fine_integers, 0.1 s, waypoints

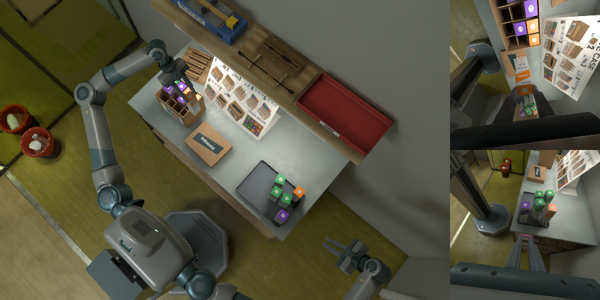R 525 -508 263, -2 57 -82, 100 4 0, 16. L 598 342 373, 0 -51 -86, 100 -1 0, 41. Base. Camera 275 -261 1723, 17 22 -96, 68 -74 -5
52452,-50774,26280,-18297,-19069,-5798,1584,59791,34190,37303,19316,19122,-5202,4086,0,0,0

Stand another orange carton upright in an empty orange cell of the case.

52460,-50810,26262,-18156,-19155,-5772,1584,61076,39443,36303,18944,19532,-5039,3804,-13,-42,3
